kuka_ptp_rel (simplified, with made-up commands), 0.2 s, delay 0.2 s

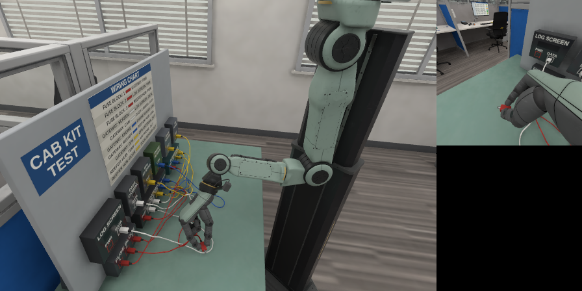R joints 37 -13 114 32 -77 -3, 450 -85 147, 8 51 -85, 92 -37 -14, 2, tips 21 40 148, 22 67 150, 9 54 75, -13 52 67. Torso joints 832. Base. Camera 741 291 816, -58 -62 -53, -75 66 4

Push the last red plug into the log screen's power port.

PTP_REL {A1 -3.88, A2 -0.49, A3 1.52, A4 -7.53, A5 3.32, A6 11.69}
GRIP(0.0)
